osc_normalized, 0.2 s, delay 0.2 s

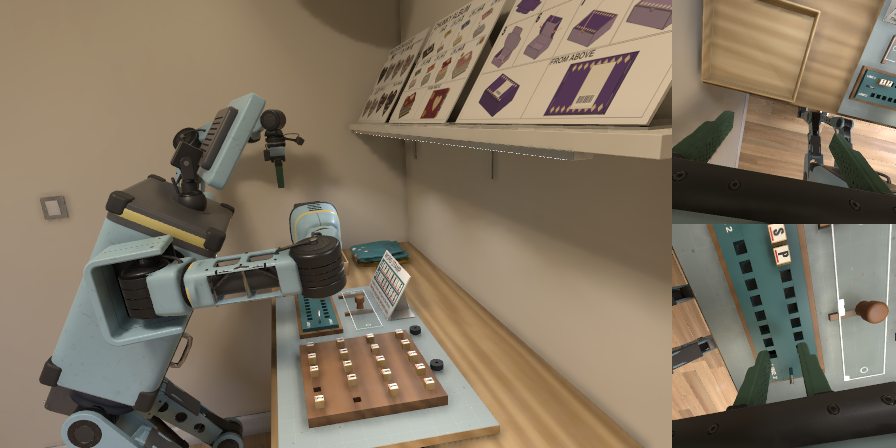R 411 -19 108, 0 0 -100, 100 -2 0, 32. L 358 394 352, 0 0 -100, 0 -100 0, 110. Base. Camera 326 -1093 554, 14 96 -24, 98 -16 -8

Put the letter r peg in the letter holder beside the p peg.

[-0.060, -0.264, 0.001, 0.000, 0.000, 0.000, 0.42, 0.000, 0.000, 0.000, 0.000, 0.000, 0.000, -1.00, 0.000, 0.000, 0.000]
